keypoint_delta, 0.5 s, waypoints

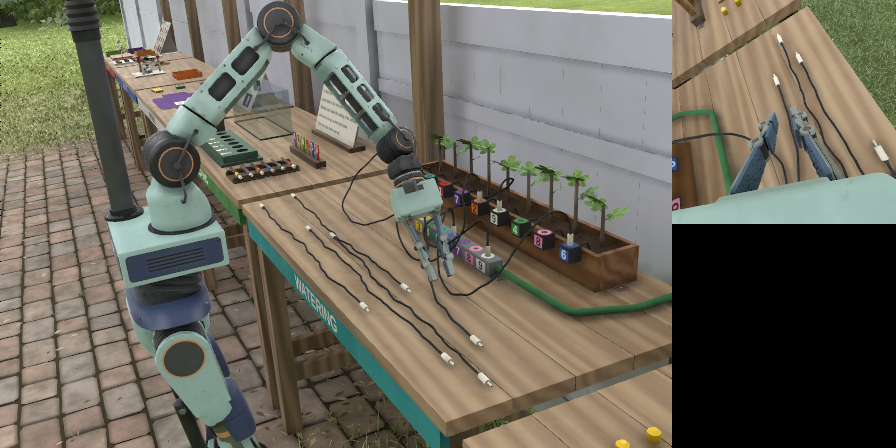R 158 627 1319, 23 81 -54, -97 13 -22, 24. Base. Camera 1595, -3 36 93, 100 9 0

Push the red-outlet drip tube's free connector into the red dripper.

R516562456507482480511471466
